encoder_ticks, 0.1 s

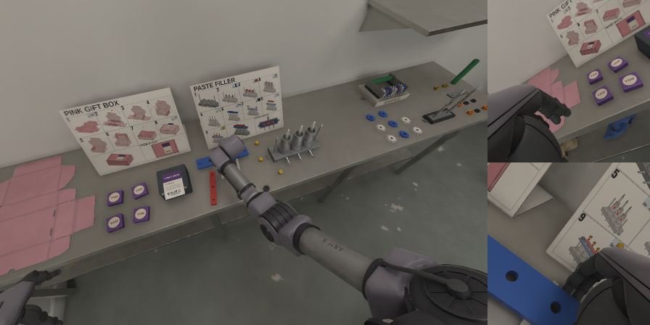R joints 38 -4 50 -16 -53 21, 690 -251 24, -1 0 -100, 97 -24 -1, 47, tips 15 14 125, 23 76 126, 5 76 125, -11 40 65, -27 38 59. L joints 2 39 134 31 -92 26, 443 359 216, 0 0 -100, -100 0 0, 96, tips 15 12 123, 26 -105 124, 5 -106 125, -16 -106 122, -40 -102 103. Torso joints 526. Base. Head -34 58. Camera 217 -39 775, 44 -30 -85, -56 -83 0
2482,1997,2612,1863,1444,2293,47,15,14,125,23,76,126,5,76,125,-11,40,65,-27,38,59,2074,2495,3578,2405,998,2348,96,15,12,123,26,-105,124,5,-106,125,-16,-106,122,-40,-102,103,526,0,0,2048,1662,2707

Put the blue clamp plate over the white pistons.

2482,1997,2614,1863,1443,2292,31,19,57,111,21,55,120,5,56,119,-11,40,63,-27,38,56,2075,2494,3578,2405,998,2347,96,15,12,123,26,-105,124,5,-106,125,-16,-106,122,-40,-102,103,526,0,0,2048,1662,2707
